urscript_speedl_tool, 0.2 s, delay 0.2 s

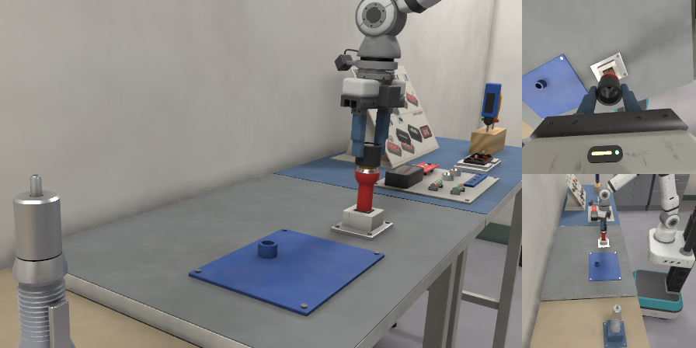R 196 173 955, -1 100 0, 80 1 59, 44. Camera 1121, 1 23 97, 100 -4 0

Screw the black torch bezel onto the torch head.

speedl(in_tool([-0.001, 0.002, 0.004, -0.01, 0.01, 1.89]), a=5)
rq_move(174)
